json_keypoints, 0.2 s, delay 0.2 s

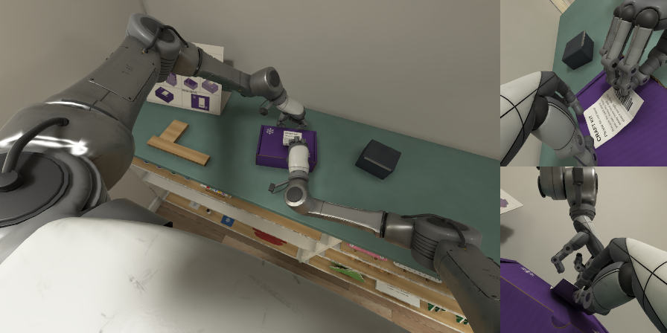R 617 65 110, 80 21 -56, 52 19 83, 0, tips 18 44 134, 24 57 135, 7 56 135, -11 53 130. L 697 101 116, 13 1 -99, -24 97 -2, 21, tips 15 -24 123, 17 -77 124, 7 -47 80, -11 -43 72. Base. Head 24 57. Camera 121 28 700, 49 22 -84, 40 -92 0
{"right": {"points": [520.6, 40.0, 176.9, 611.8, 63.4, 101.9, 622.3, 67.2, 118.5], "thumb": [17.6, 44.4, 133.5], "index": [24.5, 56.7, 134.9], "middle": [6.9, 55.5, 135.2], "ring": [-11.1, 52.6, 130.0]}, "left": {"points": [680.7, 100.0, 235.2, 691.7, 121.2, 115.8, 701.4, 81.1, 116.7], "thumb": [15.3, -24.2, 122.6], "index": [17.2, -76.6, 123.8], "middle": [6.8, -46.8, 80.4], "ring": [-10.6, -43.3, 71.8]}, "base": [0.0, 0.0, 0.000], "head": [0.411, 1.001]}

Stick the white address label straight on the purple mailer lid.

{"right": {"points": [520.7, 40.3, 177.0, 611.8, 63.8, 101.7, 622.4, 67.6, 118.6], "thumb": [14.1, 57.5, 128.5], "index": [23.5, 49.9, 131.9], "middle": [5.7, 49.5, 132.1], "ring": [-11.0, 51.8, 130.2]}, "left": {"points": [684.1, 82.1, 210.8, 695.6, 103.2, 91.4, 705.3, 63.2, 92.4], "thumb": [15.4, -24.3, 122.6], "index": [17.0, -76.6, 123.1], "middle": [6.0, -46.8, 79.9], "ring": [-10.6, -43.3, 71.2]}}
